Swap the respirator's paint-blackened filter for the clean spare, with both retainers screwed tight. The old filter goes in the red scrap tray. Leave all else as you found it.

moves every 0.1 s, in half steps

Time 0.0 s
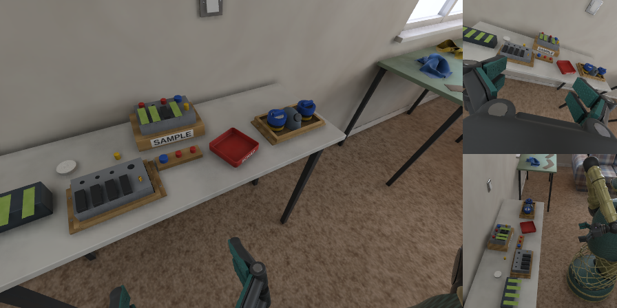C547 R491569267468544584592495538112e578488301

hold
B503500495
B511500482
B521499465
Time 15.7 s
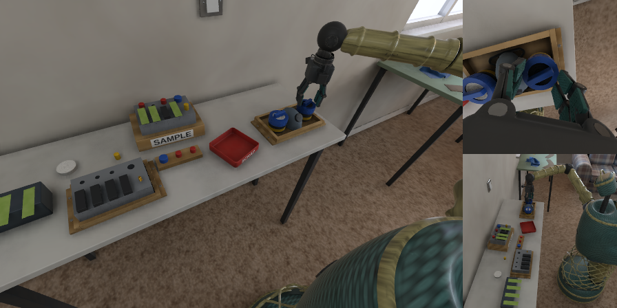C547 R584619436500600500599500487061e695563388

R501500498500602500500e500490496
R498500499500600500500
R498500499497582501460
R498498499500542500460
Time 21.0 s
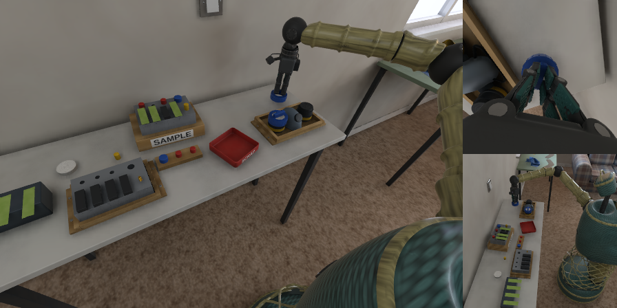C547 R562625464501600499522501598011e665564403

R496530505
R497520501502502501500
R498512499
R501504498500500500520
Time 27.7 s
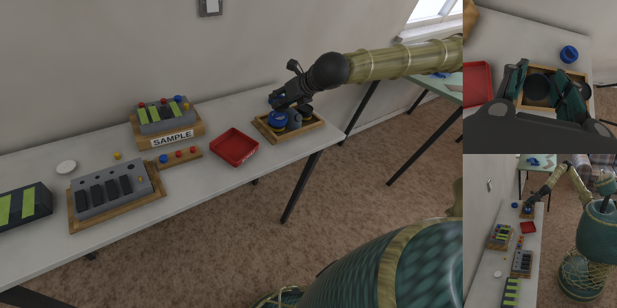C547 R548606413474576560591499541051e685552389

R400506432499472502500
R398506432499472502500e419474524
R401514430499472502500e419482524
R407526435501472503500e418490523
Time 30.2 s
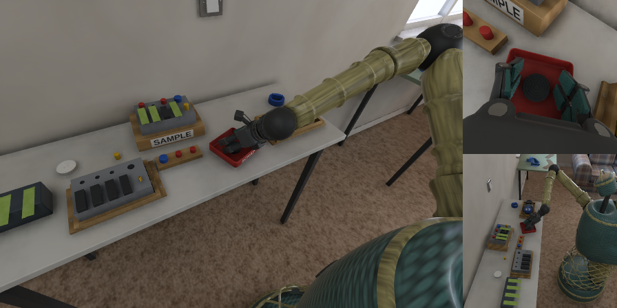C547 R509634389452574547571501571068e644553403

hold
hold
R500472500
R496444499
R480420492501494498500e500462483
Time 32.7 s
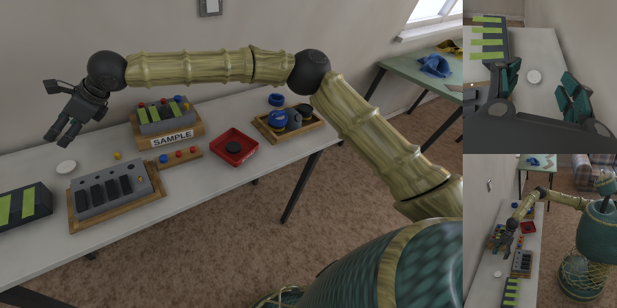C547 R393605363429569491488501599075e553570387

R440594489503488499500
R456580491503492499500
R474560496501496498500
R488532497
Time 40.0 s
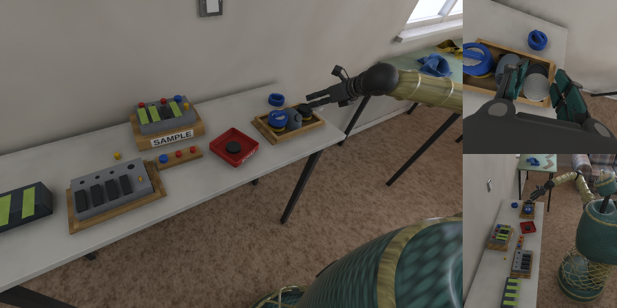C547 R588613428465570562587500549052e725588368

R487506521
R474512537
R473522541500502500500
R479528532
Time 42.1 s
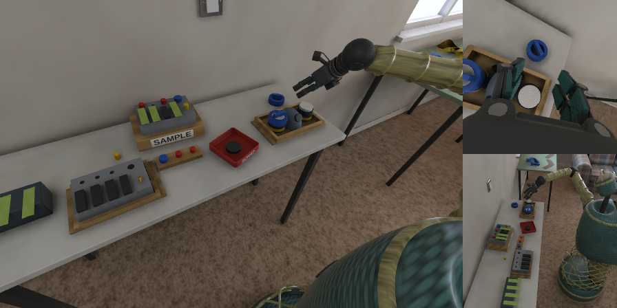C547 R578609443472582550579490560065e709573381

R454504557471458458504
R453518559469456460500
R452528561467454463500
R451536558466452467500
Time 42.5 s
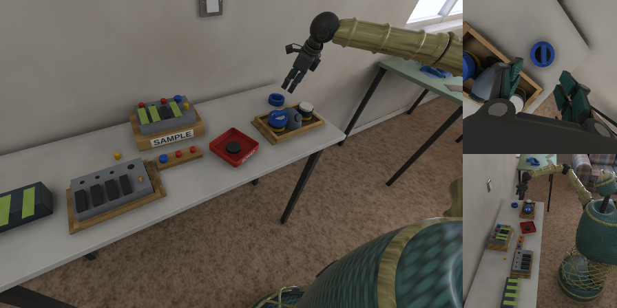C547 R569612455486596525554487583069e684561393

R459538550469458475500
R470540538477468482500
R483530521487480490503
R493512508495492496503
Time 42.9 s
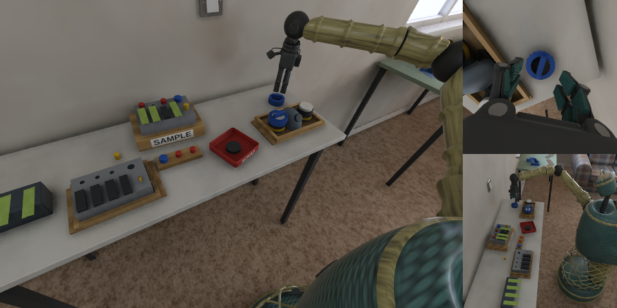C547 R562620465499600501527500596069e664561402

hold
hold
hold
hold
hold
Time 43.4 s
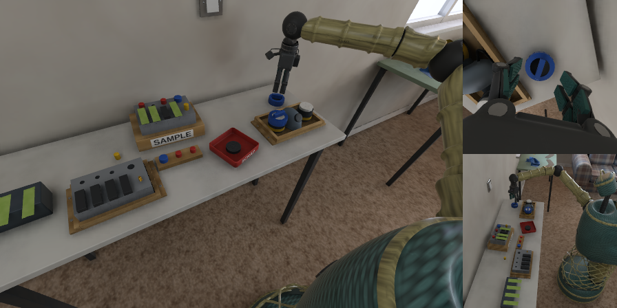C547 R561621465500600500525500597072e664561402

R500522500500502500468
R498544499500502500464e502520507
R498550499e503524508
R498540499e502518505
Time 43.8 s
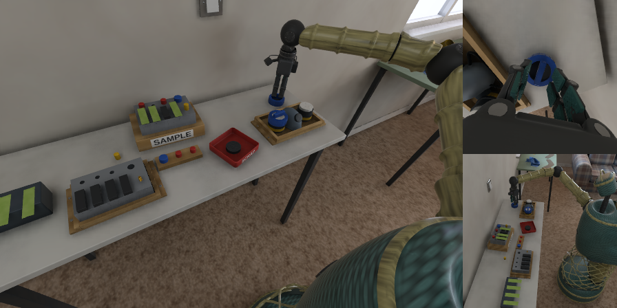C547 R561629465500600499526501596036e664565403

R498520499e501510503
hold
hold
R501498498500500500464
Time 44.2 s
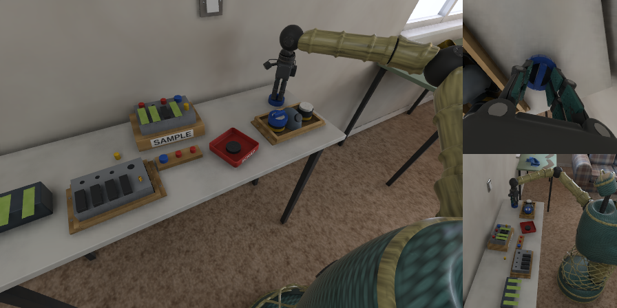C547 R561631466500600500526500596036e664566404

hold
hold
hold
hold
hold
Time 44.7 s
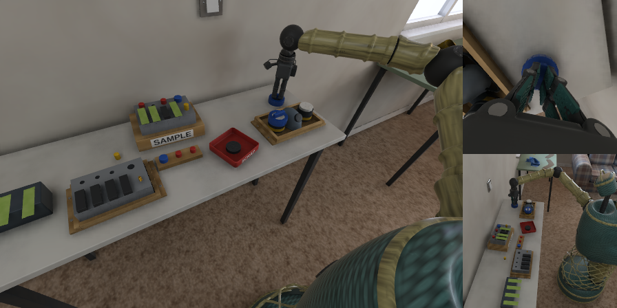C547 R561631465500600500526500596011e664566404

R504478495502494501500
R511454487502488501500
R525432469500474500500
R539422455501458498500
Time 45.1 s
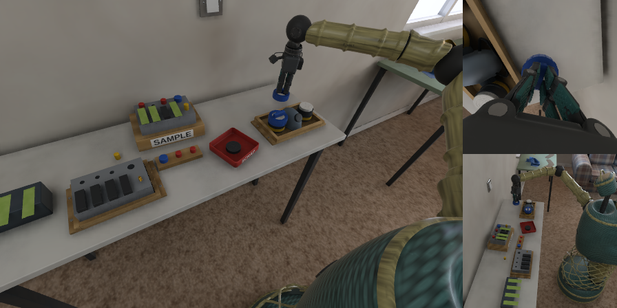C547 R565621461499600500511500599011e668563401

R547422448501450498500
R553422443499446497500
R557428437499440497500
R561442432499436497500
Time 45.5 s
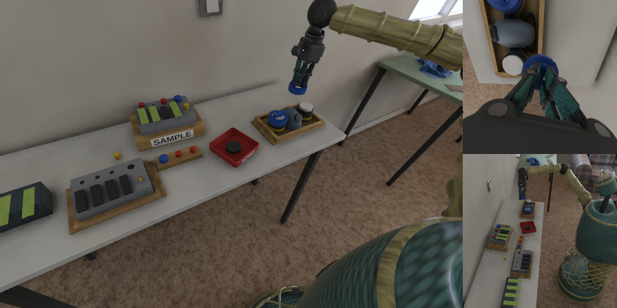C547 R577605448500600501469499595011e682561394

R558484435498438499500
R551524443498444499500
R534544462499462497500
R516544481499480497500e523530496
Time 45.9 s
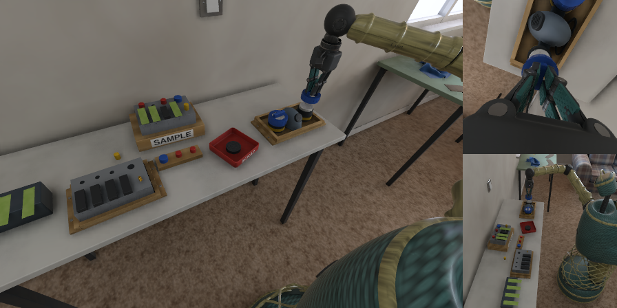C547 R586609438500600501438499579011e695566389

R503526493
R501510498
R501498498
hold
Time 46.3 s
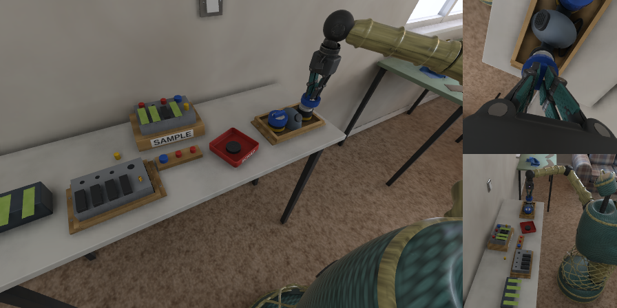C547 R587612437500600500437500578011e696568389

R497500497
R490508492
R483516489
R487518490
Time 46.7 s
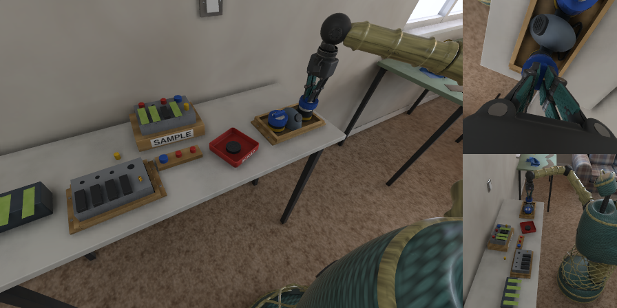C547 R585613436500600500437500578011e695568389

R493518495499500502500
R499516497
R500514500
R498512499
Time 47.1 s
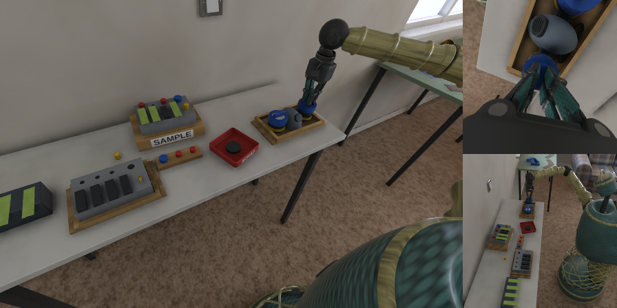C547 R584617436499600500437500578011e696570390

R498510499
R500506500
hold
hold
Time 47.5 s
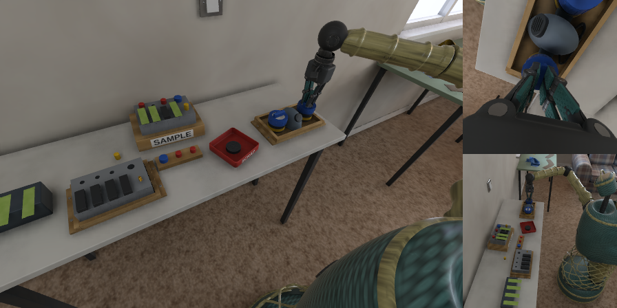C547 R584619436500600499437500578011e695570390

R499500497500542500500
R499500497500586500500
R498500499500600500500
R498500499500602500500e499492497
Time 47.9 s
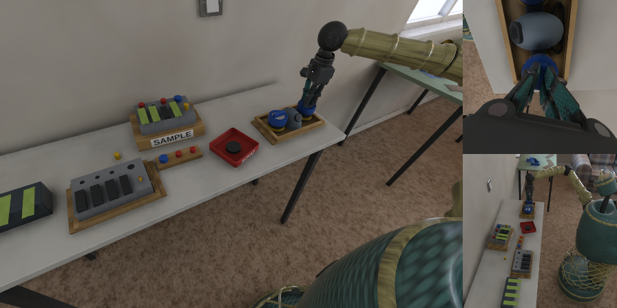C547 R584619436500600500493500600011e695568389

R498500499500602500500
R498500499499602502500
R498500499499604502500
R498500499499602502500
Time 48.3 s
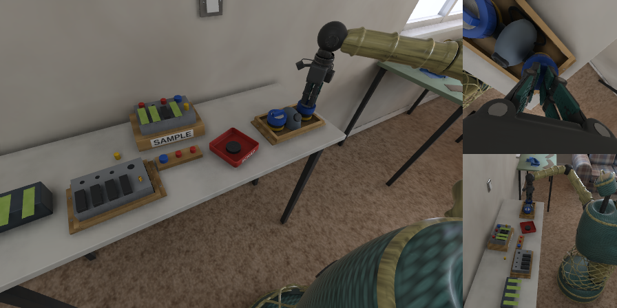C547 R584619436500600500566500576011e695565388

R498500499499602502500e501494498
R500500500499602502500
R500500500499602502500
R499500497499602502500
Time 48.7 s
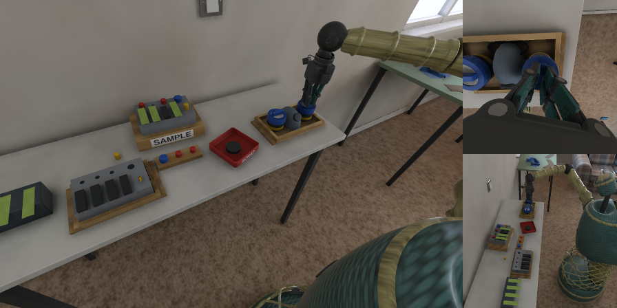C547 R584619436500600500598500517011e695563388

R498500499499602502500
R498500499499602502500e500490496
R500500500499602502500
R500500500499598502540
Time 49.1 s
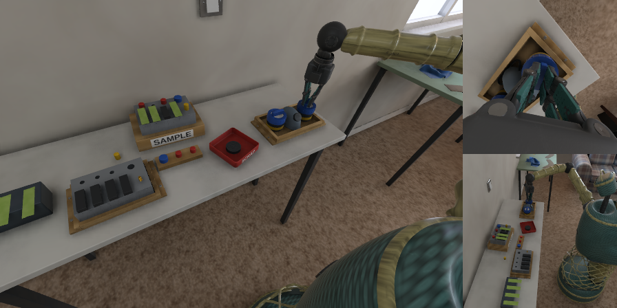C547 R584619436500600500577500436011e694560387

R499500497499564502540
R499500497499524502540
R500500500499504502536
R500498500500500500500
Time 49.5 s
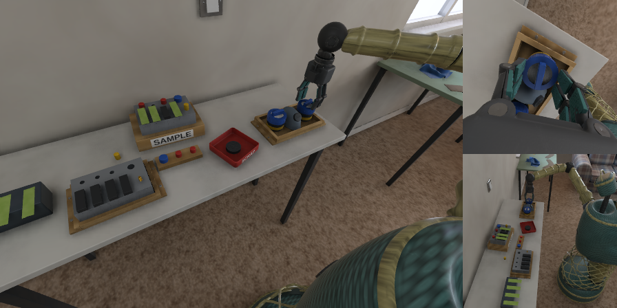C547 R584619436500600500563500422061e694558386

R498498499
R498498499500494500500
R498500499500460500500
R500500500500422500500e504518506
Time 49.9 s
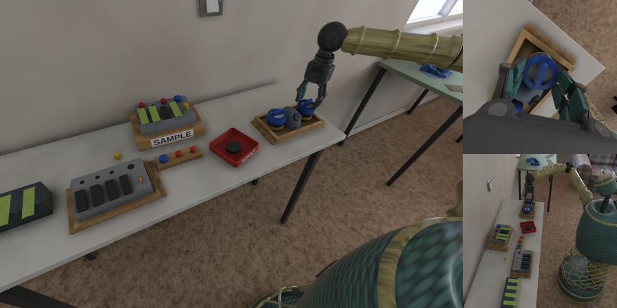C547 R584619436500600500578500437061e694559386

R500500500501404498500
R500500500503398499500
R499498497502398501500
R501500498500396500500e504520506
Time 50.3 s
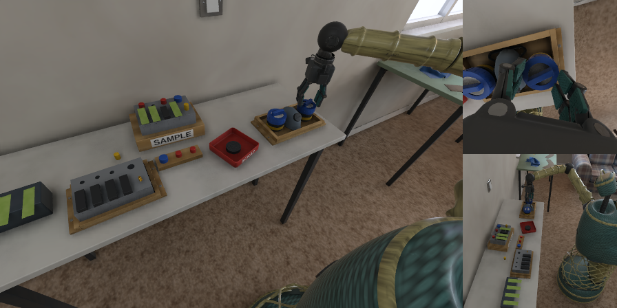C547 R584619435500600500600500509061e695562387

R500500500501396498500
R498500499501398498500
R499498497501400498500
R498498499500398500500
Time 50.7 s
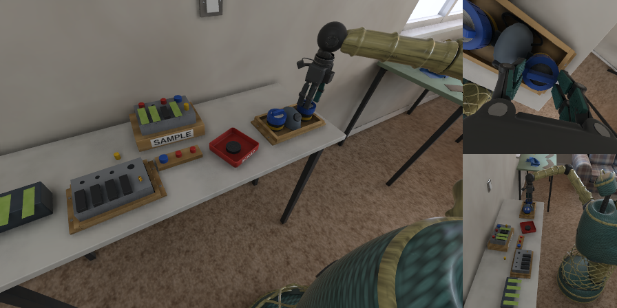C547 R584619436500600500564500577061e695565388

R500500500500398500500e502518505
R500500500502398501500
R500500500502398501500
R499498497501398498488
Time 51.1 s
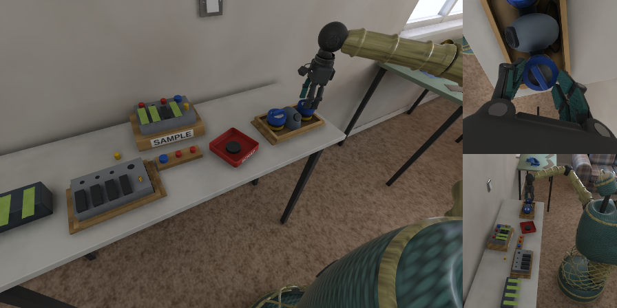C547 R584619436499600500492500600061e696568389

R499498497501398498500
R500498500501400498460e500516504
R500500500500432500460
R498502499500474500462
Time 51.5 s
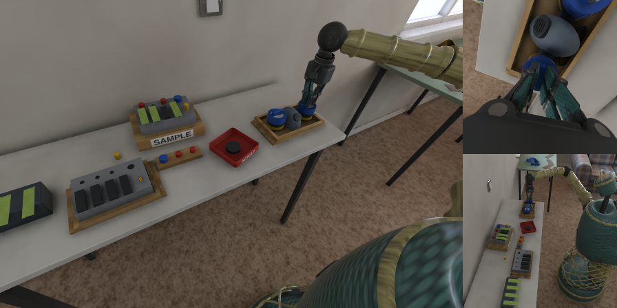C547 R584619436500600500437500578012e695571390

hold
hold
hold
R500498500500544500500
R500498500500586500500
